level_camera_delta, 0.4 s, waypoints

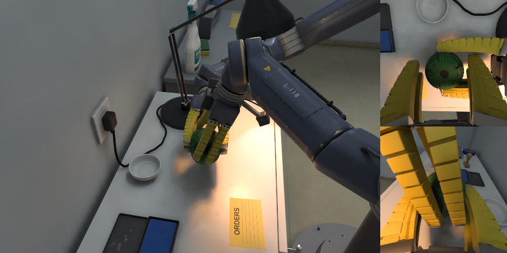R 31 520 541, -10 23 -97, -99 0 10, 68. L 26 507 542, -34 94 4, 10 0 99, 87. Camera 613, -1 64 77, 100 1 0

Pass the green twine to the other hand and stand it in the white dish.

R500499500500498500490 L498508500500500500460
